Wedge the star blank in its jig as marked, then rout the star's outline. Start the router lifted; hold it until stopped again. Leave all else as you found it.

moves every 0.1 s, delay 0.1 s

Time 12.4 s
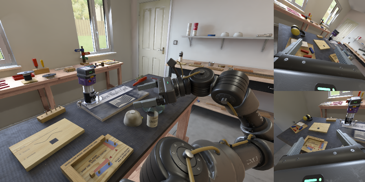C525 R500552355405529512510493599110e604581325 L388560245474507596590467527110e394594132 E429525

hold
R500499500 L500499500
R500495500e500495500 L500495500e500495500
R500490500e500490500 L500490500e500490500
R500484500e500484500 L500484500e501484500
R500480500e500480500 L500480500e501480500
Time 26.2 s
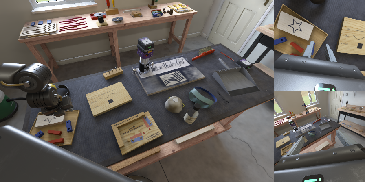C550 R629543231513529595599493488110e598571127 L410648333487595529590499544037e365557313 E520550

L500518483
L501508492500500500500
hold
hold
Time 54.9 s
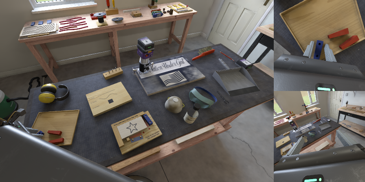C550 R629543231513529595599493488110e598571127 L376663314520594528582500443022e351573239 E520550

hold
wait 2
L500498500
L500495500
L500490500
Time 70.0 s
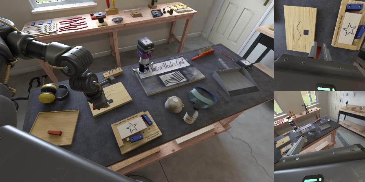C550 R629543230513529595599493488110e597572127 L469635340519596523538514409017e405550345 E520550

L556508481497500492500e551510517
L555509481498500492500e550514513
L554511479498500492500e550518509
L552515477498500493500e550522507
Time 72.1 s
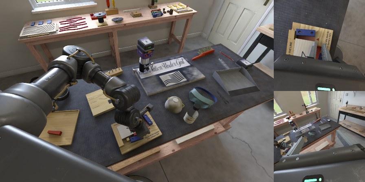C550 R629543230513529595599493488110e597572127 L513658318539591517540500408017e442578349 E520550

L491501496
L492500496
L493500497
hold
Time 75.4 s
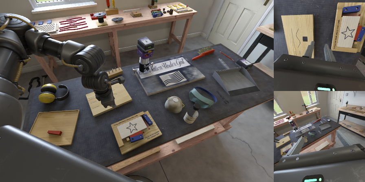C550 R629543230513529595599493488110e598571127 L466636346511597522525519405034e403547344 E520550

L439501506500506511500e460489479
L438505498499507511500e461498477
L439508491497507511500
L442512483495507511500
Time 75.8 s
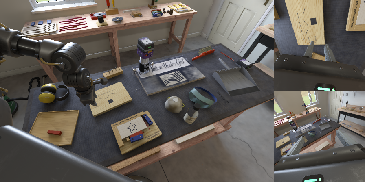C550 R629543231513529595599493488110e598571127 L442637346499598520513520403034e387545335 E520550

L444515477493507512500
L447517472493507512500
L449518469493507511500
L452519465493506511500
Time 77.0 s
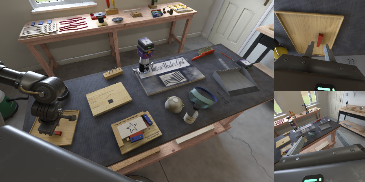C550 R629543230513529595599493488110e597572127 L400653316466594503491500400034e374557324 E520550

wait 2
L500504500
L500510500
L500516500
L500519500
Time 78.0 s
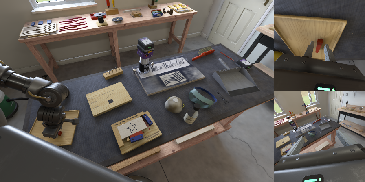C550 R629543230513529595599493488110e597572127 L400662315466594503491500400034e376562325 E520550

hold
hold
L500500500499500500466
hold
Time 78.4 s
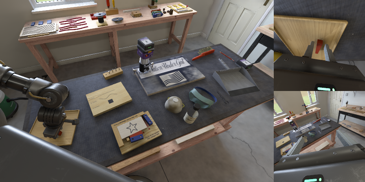C550 R629543231513529595599493488110e597572127 L400662315466594503491500400034e376562325 E520550

hold
hold
hold
hold
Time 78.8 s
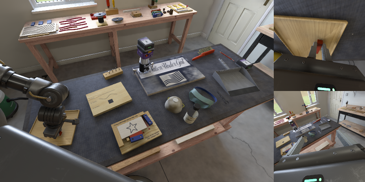C550 R629543231513529595599493488110e597572127 L400662316466594503491499400017e376562325 E520550

L500498500
L500495500
L500490500
L500484500
L500482500
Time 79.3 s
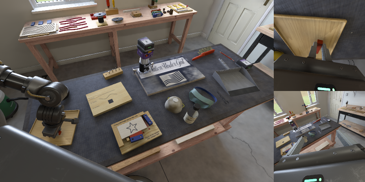C550 R629543231513529595599493488110e597572127 L400659315466594503491499400017e375560324 E520550

L501486500
L501492500
hold
hold
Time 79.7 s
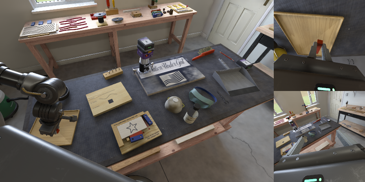C550 R629543231513529595599493488110e597572127 L400655316466594503491499400017e374558324 E520550

hold
L499496505501502500500
L500490511502504499500
L503482523503507497500
L508475532503509495500e488481487
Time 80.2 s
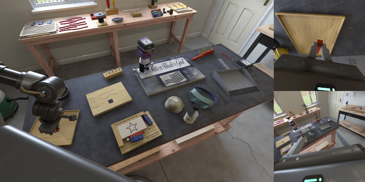C550 R629543230513529595599493488110e597572127 L400652318467594505487501401017e372556322 E520550

L520472537504512494500e496481497
L532473537505513494500e508482509
L543477534505513494500e520482520
L550480531504513494500e528476527
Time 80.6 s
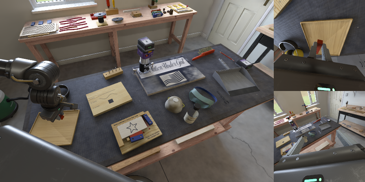C550 R629543231513529595599493488110e598572127 L412641334478596517470510405017e374548324 E520550

L552483527503512494500e531478527
L553483524503511494500
L554486522503510494500
L555487520503510494500
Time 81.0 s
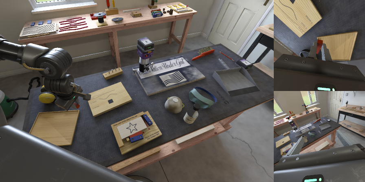C550 R629543231513529595599493488110e597572127 L429635343487597523458515410017e387541335 E520550

L557489517502511495500
L558491512502511496500
L559492507502510497500e549490522
L560495502501510498500e556488521
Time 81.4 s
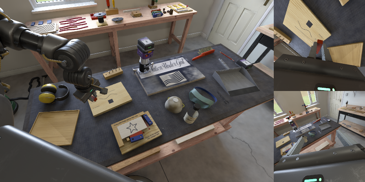C550 R629543230513529595599493488110e598572127 L452631349496596527447521418017e405537344 E520550

L559498496500510499500e563484518
L557500491499509500500e566486514
L555504486499508502500e568492511
L554507481498507503500e570499507
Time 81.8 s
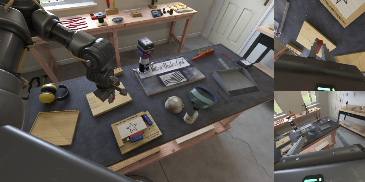C550 R629543231513529595599493488110e597572127 L475630348500596527437521425017e431532350 E520550

L552509477498507504500e572503502
L552510475498506504500e571505497
L550512473498507505500e573501490
L548514472498507505500e572500484
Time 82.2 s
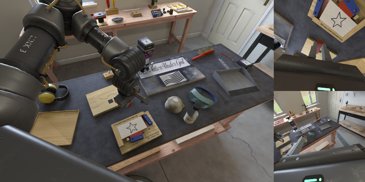C550 R629543231513529595599493488110e597571127 L496634339497597524430515431017e460533349 E520550

L545519471498509506500e567508482
L540525471498511507500e560519481
L532531472498512507500e555527479
L523532475499512507500e544528481
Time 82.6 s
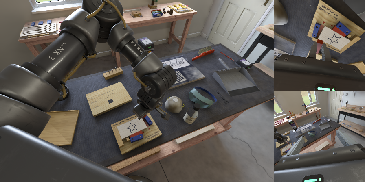C550 R629543231513529595599493488110e597571127 L513642328491597522420506440017e485539342 E520550

L514526481499510505500
L507518488500507504500
L502508495
hold
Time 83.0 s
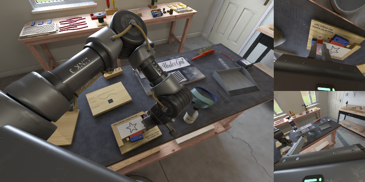C550 R629543231513529595599494488110e597571127 L518652321487596523413500450017e494546337 E520550

L499500500
hold
hold
L500504500500501500500
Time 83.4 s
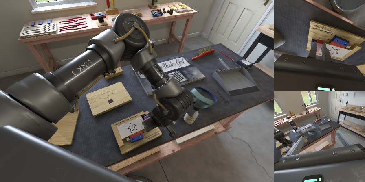C550 R629543231513529595599493488110e598571127 L518652321487596523413500451017e494546337 E520550

L500509500
L499513501
L499513503
L497511505
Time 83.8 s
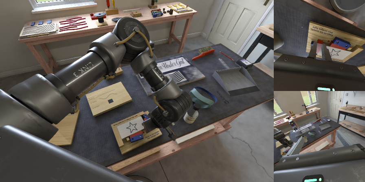C550 R629543230513529595599493488110e597571127 L518657321487596523413500451017e494550337 E520550

L496508507
L495504509
L495501510
L495500508
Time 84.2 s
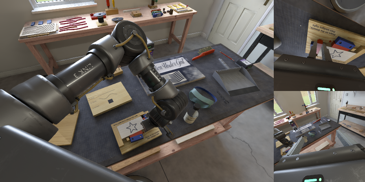C550 R629543231513529595599493488110e598571127 L516658324487596523413500451017e492551339 E520550

L496500506
L498500503
hold
L500499500
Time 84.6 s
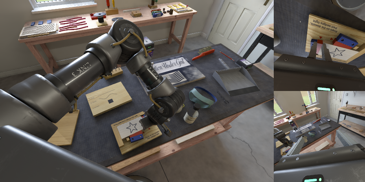C550 R629543231513529595599493488110e597571127 L515658326487596523413500451017e490551340 E520550

hold
hold
L500500500500500500511
hold
hold
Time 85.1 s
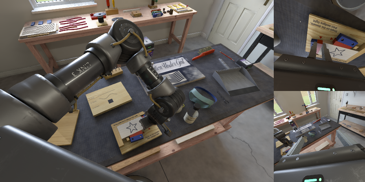C550 R629543231513529595599493488110e598571127 L515658326487596523413500451028e490551340 E520550

hold
L500498500
L500495500
L500490500
L499485500
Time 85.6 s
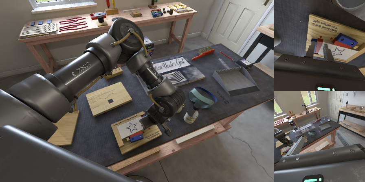C550 R629543231513529595599493488110e598571127 L516656326487596523413500451028e490550340 E520550

L499483500
L500486500
L500492500
hold
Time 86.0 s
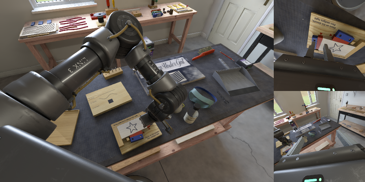C550 R629543231513529595599493488110e598571127 L516651326487596523413500451028e489545340 E520550

hold
hold
L498500498498500499540
L495500495496499497540
L490500491492499495540
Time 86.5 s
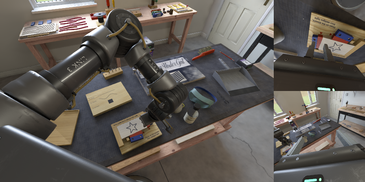C550 R629543231513529595599494488110e597571127 L515651325488597522413500451032e487545341 E520550

L486501487489498493540
L483503483486498492539
L481504480484498491500
L480505479484498491500
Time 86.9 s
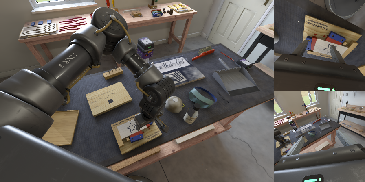C550 R629543230513529595599494488110e598571127 L510652320497600506414500449090e471548348 E520550

L480504480484498490500
L482505481485498491500e447514511
L484505483486498492500
L488504487490499494500
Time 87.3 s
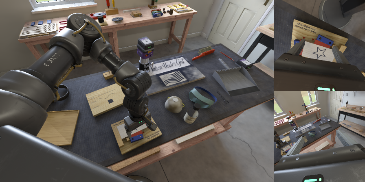C550 R629543231513529595599493488110e598571127 L502653312509599486415501447093e451554352 E520550

L493502492494499496500
hold
L499501498498500500500
L500500500
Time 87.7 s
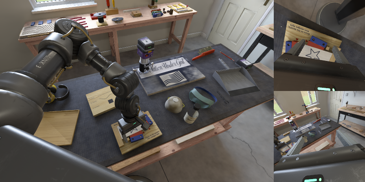C550 R629543231513529595599493488110e598571127 L500654309514597479416500446093e445556353 E520550

hold
hold
L500505500
L500510500
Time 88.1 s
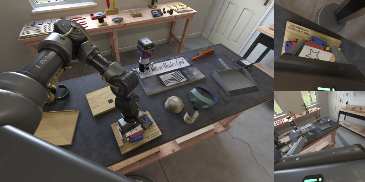C550 R629543231513529595599493488110e598571127 L500655309514596478416500446093e445556353 E520550

L500514500
L500515500
L500514500
L500511500
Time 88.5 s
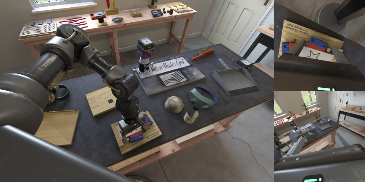C550 R629543230513529595599493488110e597571127 L500660309514596478416500446093e445561352 E520550

L499507499
hold
hold
hold
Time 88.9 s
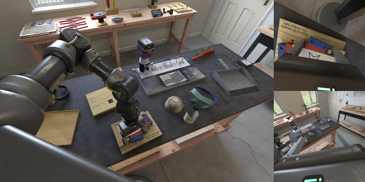C550 R629543231513529595599493488110e598571127 L500662309514596478416500446093e445563352 E520550

L500499501500500500460
L500500501500500500460
L500500500501500500460
L500500500500500500460
L500500500500500500460
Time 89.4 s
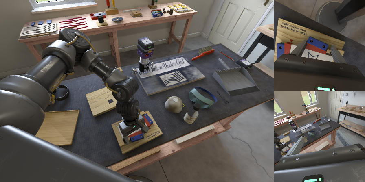C550 R629543231513529595599493488110e598571127 L500662309514597478416500446079e445563352 E520550

L500500500500500500460
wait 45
L499500499
hold
hold
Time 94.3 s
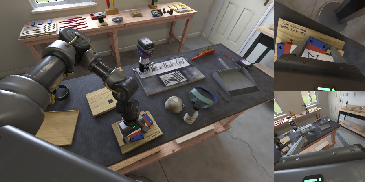C550 R629543230513529595599493488110e597571127 L499662309514597478416500446079e445563352 E520550

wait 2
L499500499500500500510
L499500499500500500508
hold
L500498500
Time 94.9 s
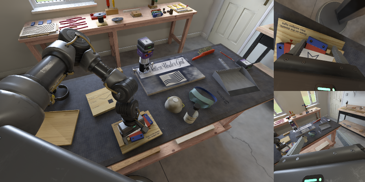C550 R629543231513529595599493488110e598571127 L499662309514597478416500446087e445563352 E520550

L500495500
L500489500
L500484500
L500483500
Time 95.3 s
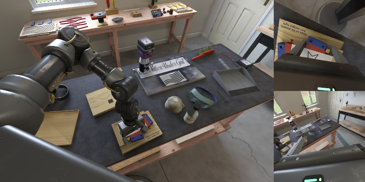C550 R629543231513529595599493488110e597571127 L499659309514597478416500446087e444560352 E520550

L500487500
L500492500
hold
hold
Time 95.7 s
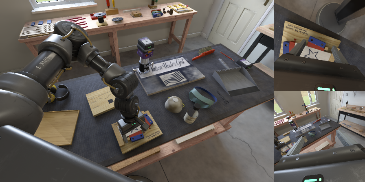C550 R629543231513529595599493488110e597571127 L499655309514597478416500446087e444557353 E520550

hold
L501500502500498501515
L502500504500495501500
L504499507501491502500
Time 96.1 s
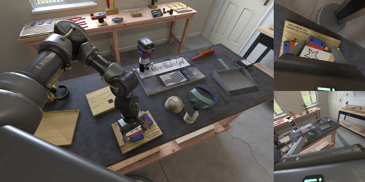C550 R629543231513529595599493488110e598571127 L500655309514597478417499444099e444557353 E520550

L505499509501487502500
L507499512501484503500
L507499513501482504500e508494500
L508499513502481504500
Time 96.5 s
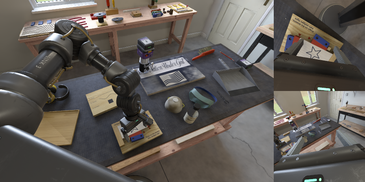C550 R629543230513529595599493488110e598571127 L502654314514597482431497428102e446556353 E520550

L508499513502481504500
L508500513502481504500
L508500514501481504500
L508500514501481503500
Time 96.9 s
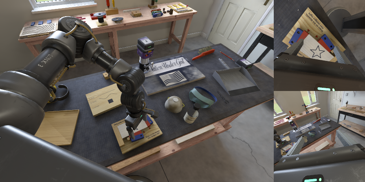C550 R629543231513529595599493488110e598571127 L505654319512599488452495412102e450554352 E520550

L507500513501481503500
L507500513502482504500
L507500513502482504500
L508500513502481504500
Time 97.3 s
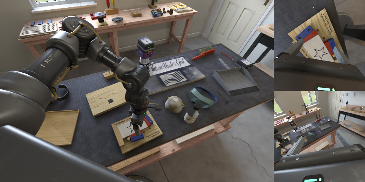C550 R629543231513529595599493488110e598571127 L508654324510599493476495403102e454554352 E520550

L507501513501481504500
L507501513501481504500
L506501514502481504500
L507501513502482504500e515498497
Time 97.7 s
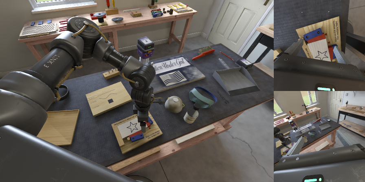C550 R629543231513529595599493488110e598571127 L511654329506600497503496400102e458554351 E520550

L507501512502482504500e515499497
L507501512501483503500e513499498
L505503510501484503500
L504500509501488502500
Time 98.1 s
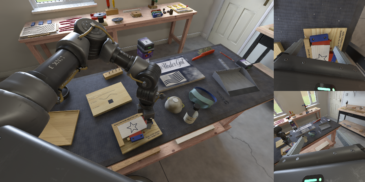C550 R629542230513529595599494488110e598571127 L513655334501600499526499403102e463553351 E520550

L503500505501493502500
L501500503500497501500
hold
hold
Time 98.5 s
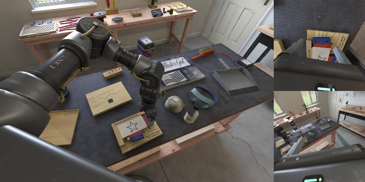C550 R629542231513529595599493488110e598571127 L514654336500600499533500405102e464554350 E520550

L500500500
hold
L500503500
L500507499
L500511499501500500500
L500514500
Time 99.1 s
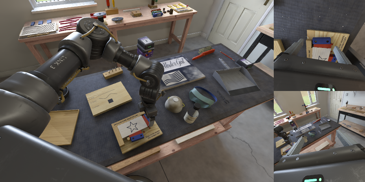C550 R629542231513529595599493488110e598571127 L514656335500600500532500405102e465555350 E520550

L500514500
L500513500
L500509500
hold
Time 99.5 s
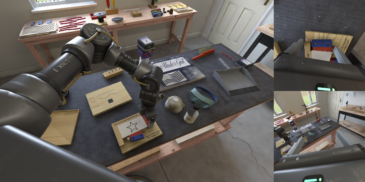C550 R629542230513529595599493488110e598571127 L514662335500600500533500405102e465559350 E520550

hold
hold
L500500500500500500460
L500500500500500500460
L500500500500500500460
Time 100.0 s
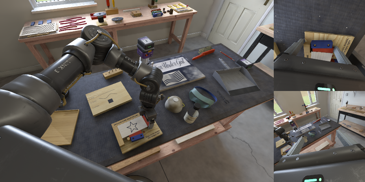C550 R629542231513529595599493488110e598571127 L514662335500600500532500405100e465559350 E520550

L500500499500500500460
L500500499500500500460
L500500499500500500460
L500500499500500500460
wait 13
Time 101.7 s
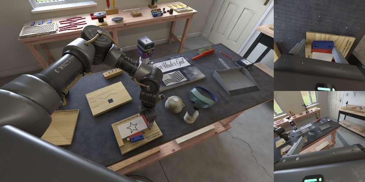C550 R629542230513529595599493488110e598571127 L514662335500600500532500405087e465559349 E520550

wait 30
L499500500
L499500501
L498500502
hold
hold
hold
